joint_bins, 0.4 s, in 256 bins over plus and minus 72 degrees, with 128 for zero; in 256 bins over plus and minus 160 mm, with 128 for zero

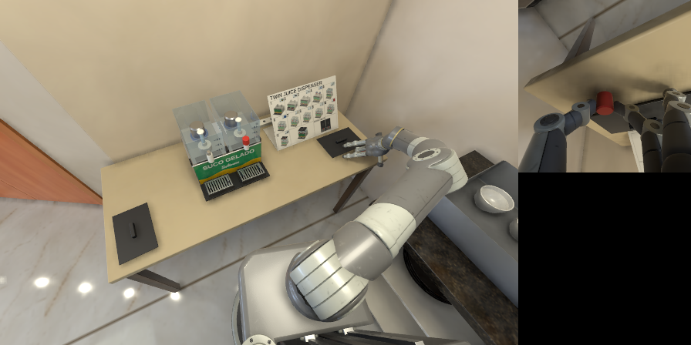R joints 64 81 36 56 -33 34 -131, 669 -529 31, 47 -4 -88, 18 98 5, 23, tips 0 -24 175, 30 105 172, 0 22 178, -30 104 172. Torso joints 823. Base. Camera 11 146 921, 56 -8 -82, -15 -99 0

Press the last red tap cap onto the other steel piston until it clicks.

130 112 127 151 129 121 137 13 128 128 128 128 126 129 128 128 128 128 127 129 128 128 128 128
